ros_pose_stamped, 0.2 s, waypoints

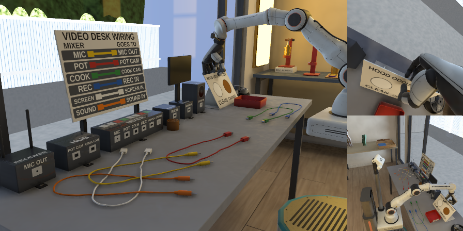R 756 25 150, -42 -1 -91, 91 2 -42, 12, tips 24 43 154, 25 90 156, 9 62 104, -14 57 93, -31 56 81. Base. Camera -221 1506 372, 64 -73 -25, -75 -66 0
pose: {position: {x: 0.7561, y: 0.0253, z: 0.1505}, orientation: {x: -0.683, y: -0.699, z: 0.153, w: 0.147}}
gripper: {position: 0.0119}
thumb: {thumb_x: 0.0242, thumb_y: 0.0428, thumb_z: 0.1541}
index: {index_x: 0.0247, index_y: 0.0905, index_z: 0.1562}
middle: {middle_x: 0.0088, middle_y: 0.0616, middle_z: 0.1038}
ring: {ring_x: -0.0140, ring_y: 0.0573, ring_z: 0.0933}
little: {little_x: -0.0310, little_y: 0.0563, little_z: 0.0810}
base: {forward: 0.0000, left: 0.0000, turn_left: 0.000}

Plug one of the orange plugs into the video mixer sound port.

pose: {position: {x: 0.7558, y: 0.0253, z: 0.1494}, orientation: {x: -0.683, y: -0.699, z: 0.154, w: 0.148}}
gripper: {position: 0.0121}
thumb: {thumb_x: 0.0243, thumb_y: 0.0427, thumb_z: 0.1540}
index: {index_x: 0.0248, index_y: 0.0903, index_z: 0.1559}
middle: {middle_x: 0.0082, middle_y: 0.0620, middle_z: 0.1070}
ring: {ring_x: -0.0140, ring_y: 0.0573, ring_z: 0.0940}
little: {little_x: -0.0300, little_y: 0.0563, little_z: 0.0830}
base: {forward: 0.0000, left: -0.0002, turn_left: 0.000}
